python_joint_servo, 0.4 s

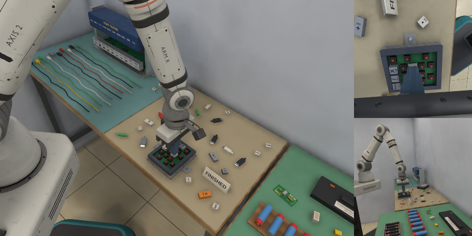R joints 66 36 126 0 18 61, 227 -382 872, 0 1 -100, -79 61 0, 0. Torso joints 566. Base. Camera -259 -408 1479, 72 3 -69, 9 -100 4
arm.servo_j([1.160, 0.636, 2.191, 0.008, 0.321, 1.056])
arm.gripper.move(0.000)
torso.move(0.566)
base.move(0.000, 0.000, 0.000)

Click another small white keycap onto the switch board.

arm.servo_j([1.160, 0.675, 2.180, 0.008, 0.295, 1.056])
